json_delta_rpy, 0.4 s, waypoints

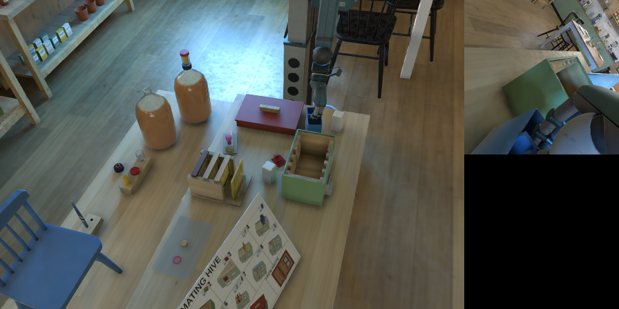R 129 -611 920, -18 -11 -98, 35 -93 4, 1, tips 15 37 124, 22 53 125, 4 53 125. Base. Camera 384 -1842 2065, -32 60 -74, 92 39 -8

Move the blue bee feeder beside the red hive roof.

{"arm": {"position": {"x": 0.2, "y": -0.7, "z": -10.9}, "rotation": {"roll": -0.3, "pitch": -1.1, "yaw": -1.0}, "grip": 0.00, "thumb": {"thumb_x": 1.8, "thumb_y": 17.2, "thumb_z": -7.1}, "index": {"index_x": -1.3, "index_y": -10.9, "index_z": -4.4}, "middle": {"middle_x": 0.5, "middle_y": -7.7, "middle_z": -3.9}}}
